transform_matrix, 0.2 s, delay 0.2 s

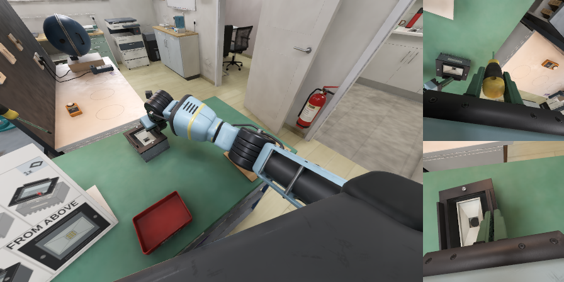R 697 70 85, 52 28 -80, 47 -88 0, 4. L 625 411 318, 32 -11 -94, 76 62 18, 33. Base. Head -18 47. Camera 167 -24 500, 65 -21 -73, -31 -95 0
right matrix: 0.708 0.472 0.525 0.697 0.379 -0.882 0.282 0.070 0.596 -0.001 -0.803 0.085; gripper: 0.004
left matrix: -0.567 0.761 0.315 0.625 0.775 0.622 -0.106 0.411 -0.277 0.184 -0.943 0.318; gripper: 0.033
base: 0.000 0.000 0.000
head: -0.312 0.816

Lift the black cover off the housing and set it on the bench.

right matrix: 0.709 0.472 0.524 0.696 0.376 -0.882 0.285 0.070 0.597 -0.005 -0.803 0.097; gripper: 0.000
left matrix: -0.567 0.760 0.316 0.625 0.775 0.622 -0.107 0.411 -0.278 0.185 -0.943 0.318; gripper: 0.000
head: -0.309 0.817
